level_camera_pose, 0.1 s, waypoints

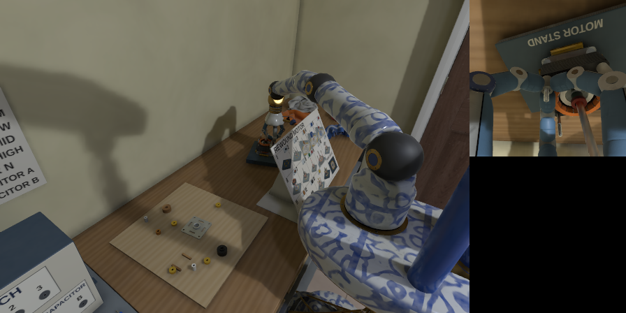R 186 604 1117, 1 100 1, -88 1 -48, 8, tips 0 -13 132, 11 5 132, -10 5 132. Base. Camera 681, 0 53 85, 100 0 0
R546651529501600501412501452008t500500500i500500500m500500500 B500500500

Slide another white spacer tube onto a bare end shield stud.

R546651529501600501412501453010t500498500i501501500m499501500
